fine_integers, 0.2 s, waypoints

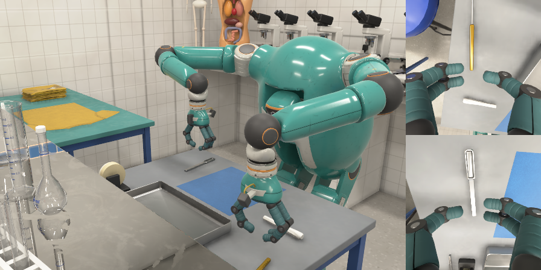R 348 -205 71, 0 1 -100, -12 99 1, 30, tips 0 -24 129, 12 23 130, -12 23 130. L 619 334 88, -1 1 -100, 21 -98 -1, 28, tips 0 23 130, 12 -22 131, -12 -22 131. Base. Camera 1178 817 556, -61 -73 -31, -77 64 -1
34819,-20478,7126,-1826,31326,98,3013,0,-2415,12949,1151,2308,13036,-1152,2308,13036,61920,33430,8805,-31167,-3331,210,2812,0,2329,12965,1151,-2193,13059,-1151,-2193,13058,0,0,0

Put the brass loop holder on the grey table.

34622,-20373,4392,-1911,31317,76,3041,0,-2418,12946,1152,2306,13025,-1151,2306,13025,62760,34021,6112,-31170,-3449,75,2803,0,2261,12955,1151,-2174,13088,-1151,-2174,13088,26,12,0
